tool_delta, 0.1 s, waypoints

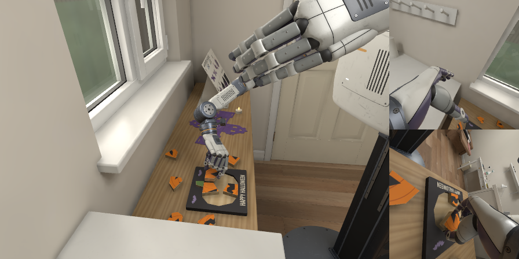R 39 589 685, -31 91 -29, 67 -1 -74, 30, tips 15 16 124, 15 78 125, 7 43 70, -10 41 62, -22 40 56. L 102 86 352, -48 65 60, 82 8 57, 96, tips 15 12 123, 21 -106 124, 4 -106 125, -13 -107 122, -28 -104 102. Base. Camera 1355, -2 51 86, 100 5 0

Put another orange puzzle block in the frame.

R504499505500499500486t500503500i501497499m500500500r500500500l501499501 L499500500 B500500500
